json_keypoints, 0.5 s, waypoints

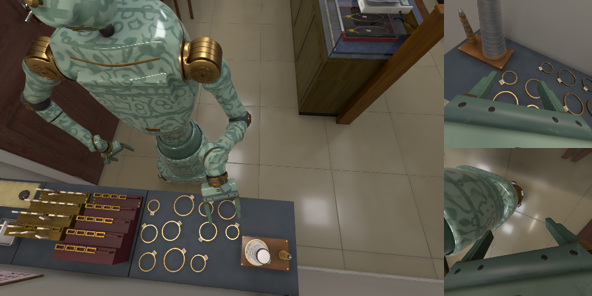R 127 -320 546, -10 23 -97, 48 -84 -25, 110. L 481 315 946, 78 19 -60, 23 -97 0, 85. Base. Camera 539 338 1650, -40 -6 -92, -6 100 -4
{"right": {"points": [138.3, -347.6, 661.9, 95.4, -265.1, 562.0, 157.7, -374.4, 529.5]}, "left": {"points": [387.2, 293.0, 1017.5, 493.0, 264.1, 945.8, 468.5, 366.4, 945.6]}, "base": [0.0, 0.0, 0.000]}

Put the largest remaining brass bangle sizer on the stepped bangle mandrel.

{"right": {"points": [138.5, -347.7, 662.0, 95.6, -265.2, 562.2, 157.9, -374.5, 529.6]}, "left": {"points": [344.6, 130.2, 967.9, 451.7, 103.9, 897.1, 425.0, 205.7, 897.0]}, "base": [-0.1, 0.1, 0.000]}
